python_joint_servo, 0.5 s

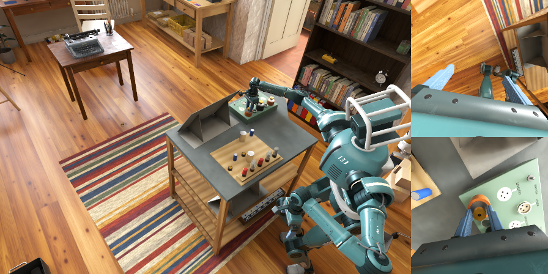R joints 57 73 -49 57 -102 92 134, 419 -642 107, 0 0 -100, 43 -90 0, 33. L joints 111 67 -101 123 -79 93 -124, 367 271 208, 0 0 -100, 0 -100 0, 110. Torso joints 357. Base. Camera 770 847 1282, -3 -71 -70, -100 -1 5
right.servo_j([0.995, 1.280, -0.860, 0.992, -1.782, 1.613, 2.345])
right.gripper.move(0.033)
left.servo_j([1.941, 1.165, -1.767, 2.148, -1.371, 1.619, -2.170])
left.gripper.move(0.110)
torso.move(0.357)
base.move(0.000, 0.000, 0.000)

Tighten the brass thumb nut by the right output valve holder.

right.servo_j([0.989, 1.283, -0.855, 0.999, -1.782, 1.611, 2.274])
right.gripper.move(0.017)
